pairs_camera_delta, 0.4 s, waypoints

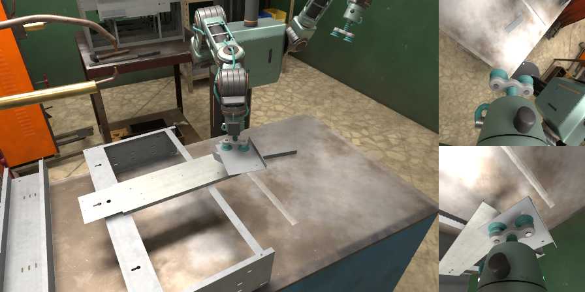R 45 11 891, 6 91 40, 99 -1 -11, 0. L 405 -359 1062, -34 84 42, -76 -51 40, 40. Camera 1492, 0 -81 -58

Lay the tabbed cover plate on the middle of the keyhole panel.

R: position x=-156 y=+23 z=-40 rotation rx=-1.0 ry=+10.9 rz=+8.1 | L: position x=+0 y=+0 z=+0
